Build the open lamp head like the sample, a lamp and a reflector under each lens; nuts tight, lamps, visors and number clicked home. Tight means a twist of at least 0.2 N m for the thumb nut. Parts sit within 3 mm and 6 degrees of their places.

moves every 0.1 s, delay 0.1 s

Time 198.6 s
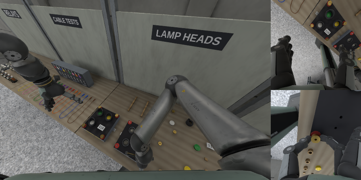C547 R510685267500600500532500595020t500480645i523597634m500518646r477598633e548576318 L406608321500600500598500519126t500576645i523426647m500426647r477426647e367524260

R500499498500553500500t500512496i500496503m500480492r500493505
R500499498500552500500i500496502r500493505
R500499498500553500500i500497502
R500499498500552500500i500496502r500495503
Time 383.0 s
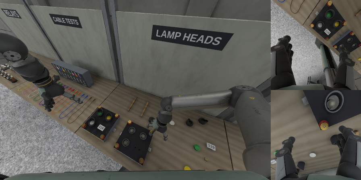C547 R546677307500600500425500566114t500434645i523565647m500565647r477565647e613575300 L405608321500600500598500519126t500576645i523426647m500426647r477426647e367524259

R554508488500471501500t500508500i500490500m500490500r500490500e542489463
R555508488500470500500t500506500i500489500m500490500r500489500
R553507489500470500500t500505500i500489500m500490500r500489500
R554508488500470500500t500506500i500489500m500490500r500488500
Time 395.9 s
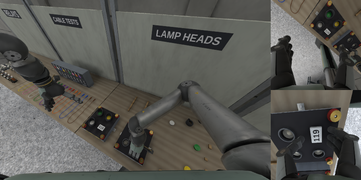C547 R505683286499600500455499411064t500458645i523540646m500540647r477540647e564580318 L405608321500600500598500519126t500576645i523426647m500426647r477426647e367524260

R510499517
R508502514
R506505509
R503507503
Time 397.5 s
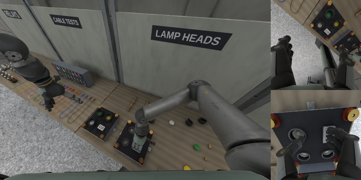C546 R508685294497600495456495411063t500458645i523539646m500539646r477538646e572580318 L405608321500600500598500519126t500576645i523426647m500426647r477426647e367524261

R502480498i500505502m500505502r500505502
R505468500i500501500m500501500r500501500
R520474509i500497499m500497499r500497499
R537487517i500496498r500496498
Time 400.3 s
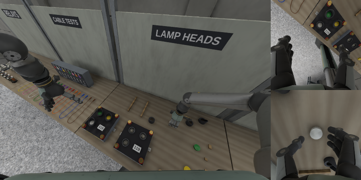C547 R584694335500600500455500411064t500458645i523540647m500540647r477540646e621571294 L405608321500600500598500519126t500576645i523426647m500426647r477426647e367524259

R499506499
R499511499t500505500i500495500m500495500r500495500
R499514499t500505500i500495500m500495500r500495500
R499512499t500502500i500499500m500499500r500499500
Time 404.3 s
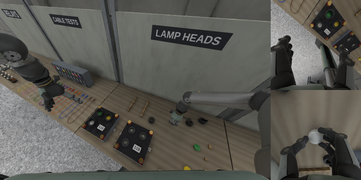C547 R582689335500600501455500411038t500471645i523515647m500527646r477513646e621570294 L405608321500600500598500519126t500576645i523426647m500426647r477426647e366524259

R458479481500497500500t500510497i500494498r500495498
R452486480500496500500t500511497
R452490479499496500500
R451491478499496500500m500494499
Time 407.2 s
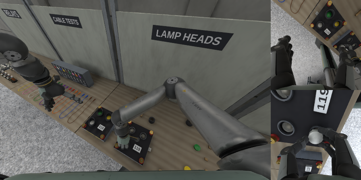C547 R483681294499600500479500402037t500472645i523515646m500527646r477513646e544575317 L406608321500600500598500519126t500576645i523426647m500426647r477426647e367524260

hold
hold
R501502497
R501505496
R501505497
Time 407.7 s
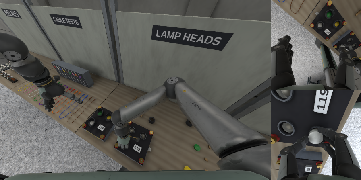C547 R483682294499600500479500402037t500472645i523515647m500527646r477513646e544576317 L406608321500600500598500519126t500576645i523426647m500426647r477426647e367524260

R501502498
hold
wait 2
R501500499
R500501500
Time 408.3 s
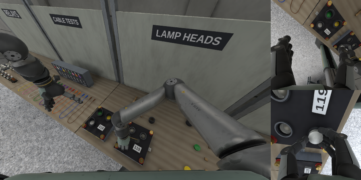C547 R483683293499600500479500402037t500472645i523515647m500527646r477513646e544577317 L406608321500600500598500519126t500576645i523426647m500426647r477426647e367524260

R500502500
R501503499
R502503498
R502503499
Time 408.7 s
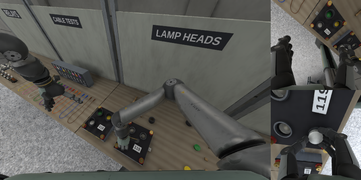C547 R483684293499600500479500402037t500472645i523515646m500527646r477513646e544578316 L406608321500600500598500519126t500576645i523426647m500426647r477426647e367524260

R501502499
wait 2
R501500499t500505499i500497500m500497500r500498500
R501499499t500501500i500500501m500500501r500500501
Rt500499500i500501500m500501500r500501500
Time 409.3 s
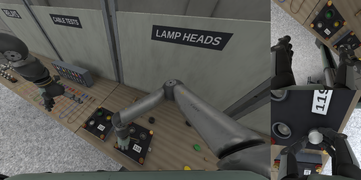C547 R483685293499600500479500402037t500472645i523514646m500527646r477513646e544578316 L406608321500600500598500519126t500576645i523426647m500426647r477426647e367524260

hold
Rt500499499i500502499m500501499r500501499
Rt500499500i500502500m500502500r500502500
Rt500495500i500506500m500505500r500506500
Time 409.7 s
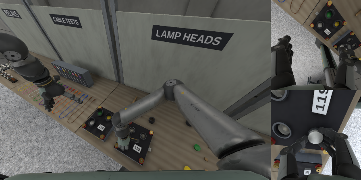C547 R483685293499600500479500402040t500470645i523516646m500528647r477514646e544578316 L406608321500600500598500519126t500576645i523426647m500426647r477426647e367524260

R501497499t500492500i500515500m500508500r500515500
R501489499t500489500i500521500m500511500r500522500
R504481499t500488500i500519500m500512500r500521500
R516477494
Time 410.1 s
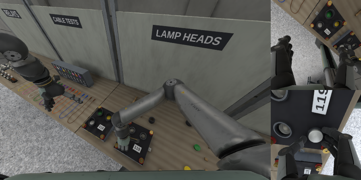C547 R483683293499600500479500402054t500464645i523528647m500535647r477527647e544577317 L406608321500600500598500519126t500576645i523426647m500426647r477426647e367524260

R530478489t500496500m500504500
R542489484m500501500r500502500
R549501481t500501500m500498500e533499502
R553506480t500502500
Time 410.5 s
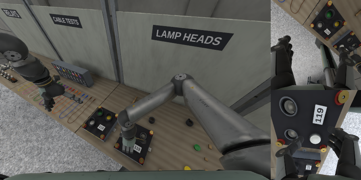C547 R495675289499600500479500402069t500456645i523540646m500543647r477540646e554572319 L406608321500600500598500519126t500576645i523426647m500426647r477426647e368524260

R553506480m500498500
R552507479
R553507479
R552506479
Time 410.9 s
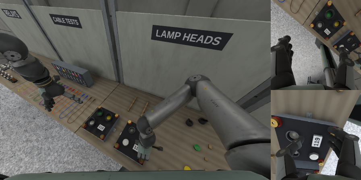C547 R517678281499600500479500402066t500457645i523540646m500541647r477540646e571574318 L405608321500600500598500519126t500576645i523426647m500426647r477426647e367524259

R552506480e558512481
R552506479e571519469
R551506480e579522454
R552507480e581513442
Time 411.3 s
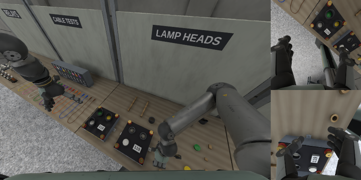C547 R540681272499600500479500402065t500458645i523540646m500541647r477540646e597580309 L405608321500600500598500519126t500576645i523426647m500426647r477426647e367524259

R553507479500500500500
R551506480
R551506481
R550507480
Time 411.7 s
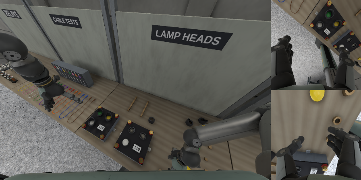C547 R562684264499600500479500402065t500458645i523540646m500541647r477540646e629581280 L405607321500600500598500519126t500576645i523426647m500426647r477426647e366524260

R547507482
R539510485
R527513490
R513516495e502501486
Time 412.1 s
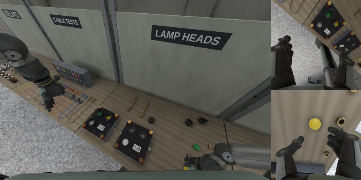C546 R583689256500600500479500402065t500458645i523540646m500541647r477540646e645569245 L405607321500600500598500519126t500576645i523426647m500426647r477426647e366524261

R504516499e499508500
R499509499e499507503
hold
hold
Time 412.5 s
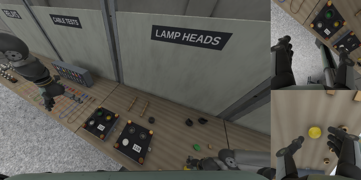C547 R586694256500600500479500402065t500458645i523540646m500541647r477540646e645572244 L405608321500600500598500519126t500576645i523426647m500426647r477426647e367524260

hold
hold
R500500499
R501502500t500504500i500497500m500496500r500497500
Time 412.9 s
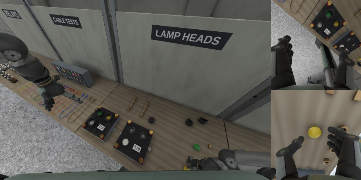C546 R586694256500600500479500402065t500458645i523540646m500541647r477540646e645572245 L405607321500600500598500519126t500576645i523426647m500426647r477426647e367524260

R502505501t500505500i500495500m500495500r500495500
R502509501t500505500m500495500r500495500
R502513501t500505500i500495500m500495500r500495500
R501513500t500505500i500495500m500495500r500495500
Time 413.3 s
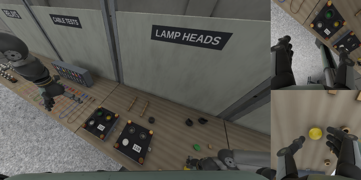C547 R586696256500600500479500402058t500461645i523536646m500537647r477536646e645573245 L405607321500600500598500519126t500576645i523426647m500426647r477426647e367524260

R501509499t500502500i500499500m500499500r500499500
R500505499t500506499i500497500m500497500r500497500
Rt500502500i500499500m500498500r500499500
Rt500504500i500498500r500498500
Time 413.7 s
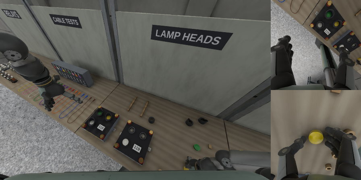C547 R587701256500600500479500402051t500465645i523533646m500533647r477533647e644575248 L405607321500600500598500519126t500576645i523426647m500426647r477426647e367524260

Rt500500501i500499500
hold
Rt500499500
R500500499
R499500499
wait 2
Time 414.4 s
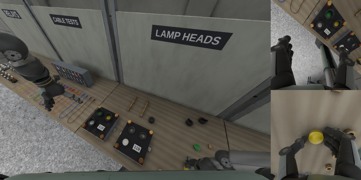C547 R586701256500600500479500402047t500467645i523532646m500532647r477531647e644575248 L405607321500600500598500519126t500576645i523426647m500426647r477426647e367524260

hold
Rt500504500i500497500m500496500r500497500
Rt500505500i500495500m500495500r500495500
Rt500505500m500495500r500495500
Rt500505500i500495500m500495500r500495500
Rt500501500i500495500m500499500r500495500
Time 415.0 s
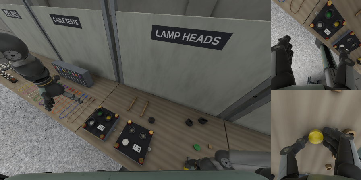C547 R586701256500600500479500402039t500471645i523527646m500528647r477526647e644575248 L405607321500600500598500519126t500576645i523426647m500426647r477426647e367524260

Ri500495500r500495500
Ri500495500r500495500
Ri500495500r500495500
Ri500495500r500495500
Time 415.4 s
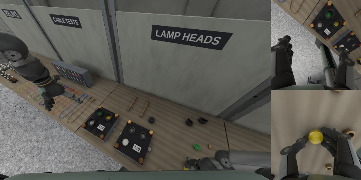C547 R586701256500600500479500402040t500471645i523522646m500528647r477521647e644575248 L405607321500600500598500519126t500576645i523426647m500426647r477426647e367524260

Ri500495500r500495500
Ri500495500r500495500
Ri500495500r500495500
Ri500495500r500495500
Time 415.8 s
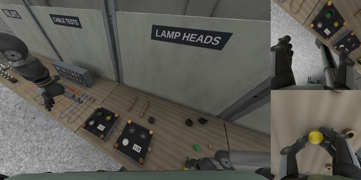C547 R586701256500600500479500402040t500470645i523516647m500528647r477515647e644575248 L405607321500600500598500519126t500576645i523426647m500426647r477426647e367524260

Ri500501500r500495500
Rt500505499i500499499m500497499r500499499
Rt500510498i500497499m500495499r500498499
Ri500496499
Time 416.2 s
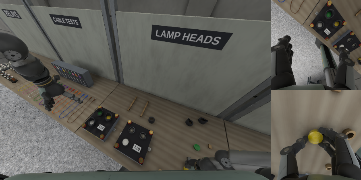C547 R586701256500600500479500402038t500471645i523516647m500527647r477514647e644575248 L405607321500600500598500519126t500576645i523426647m500426647r477426647e367524260

Rt500508498r500497499
R500497499t500508498i500495498m500495499r500496498
R500491499
R494485503
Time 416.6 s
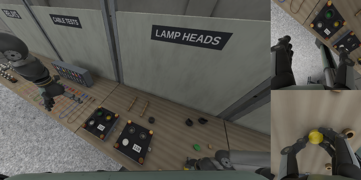C547 R586700256500600500479500402037t500472645i523515647m500527647r477514647e644575248 L405607321500600500598500519126t500576645i523426647m500426647r477426647e367524260

R482482511
R471483519
R463485525
R459487528e474522559
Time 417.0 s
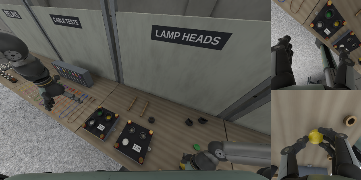C546 R575692264499600501479500402037t500472645i523515646m500527647r477514646e641579258 L405607321500600500598500519126t500576645i523426647m500426647r477426647e367524261

R458488528t500509498m500494499r500496499
R458488527
R458488527
R459488526t500510497r500495498
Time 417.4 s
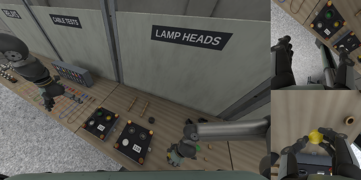C547 R556687276499600500479500402037t500472645i523515646m500527647r477514647e626587283 L405608321500600500598500519126t500576645i523426647m500426647r477426647e367524260

R458488527
R458488528e451493547
R458488528e447479548
R459488528e448476540
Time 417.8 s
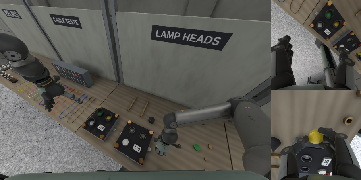C547 R540683287499600500479500402037t500472645i523515646m500527647r477514646e611587298 L405608321500600500598500519126t500576645i523426647m500426647r477426647e367524260

R459488527e453483529
R459489526500500500500e454480525
R461490526e456481520
R470498521
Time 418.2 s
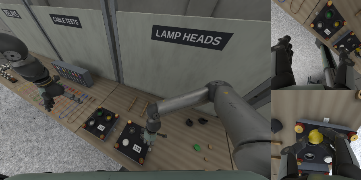C547 R522678300500600500479500402037t500472645i523515646m500527647r477514646e589578313 L405608321500600500598500519126t500576645i523426647m500426647r477426647e367524259

R485512510
R496516502t500508498i500496499r500496499
R502509499m500495499
R502502498
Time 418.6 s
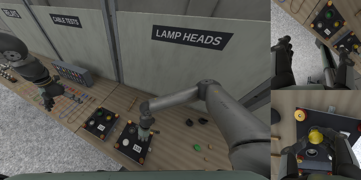C547 R515682304500600500479500402037t500472645i523515646m500527647r477514646e581578316 L405607321500600500598500519126t500576645i523426647m500426647r477426647e367524259

hold
hold
R500501500
R501503500
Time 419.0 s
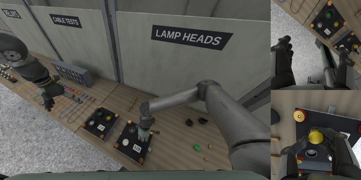C547 R515682304499600500479500402037t500472645i523515647m500527647r477514647e581578316 L405608321500600500598500519126t500576645i523426647m500426647r477426647e367524259

R501503499
R501501499
R501500499
hold
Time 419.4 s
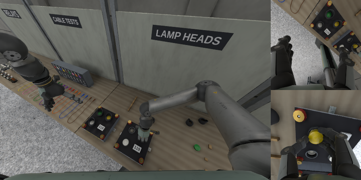C547 R515683304499600500479500402037t500472645i523515647m500527647r477514647e580579315 L405607321500600500598500519126t500576645i523426647m500426647r477426647e367524259

hold
hold
hold
R502499499
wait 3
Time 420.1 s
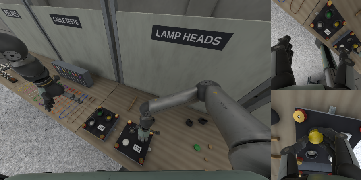C547 R515683304499600500479500402037t500472645i523515647m500527647r477514647e581579315 L405607321500600500598500519126t500576645i523426647m500426647r477426647e367524259

hold
R501500499
R501502499
R502504499
R501504499
R501503499
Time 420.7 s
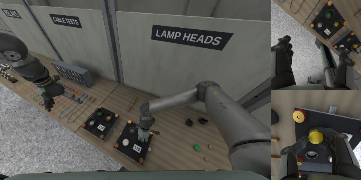C547 R516684304499600500479500402037t500472645i523515647m500527647r477514647e581580315 L405608321500600500598500519126t500576645i523426647m500426647r477426647e367524259

hold
hold
Rt500504499i500498499m500497499r500498499
R501499499t500501500i500500501m500499500r500500501
Rt500499500i500501500m500501500r500501500
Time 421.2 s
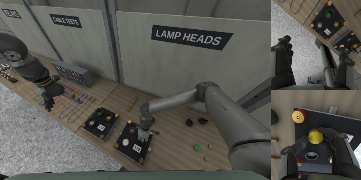C547 R515685304499600500479500402038t500471645i523515646m500527647r477514646e581580315 L405608321500600500598500519126t500576645i523426647m500426647r477426647e367524259

Ri500501500r500501500
Rt500499500i500502500m500501500r500502500
Rt500499500m500502500
Rt500495500i500506500m500505500r500506500
R501498498t500492500i500515500m500508500r500514500
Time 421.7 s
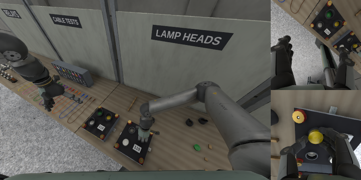C547 R515685304499600500479500402043t500469645i523518647m500530647r477516647e581580315 L405607321500600500598500519126t500576645i523426647m500426647r477426647e367524259

R501489499t500489500i500521499m500510500r500520499
R504481499t500488500i500518500m500511500r500520500
R518480497500501500500i500512500
R534484494500502500500t500495500m500504500r500507500
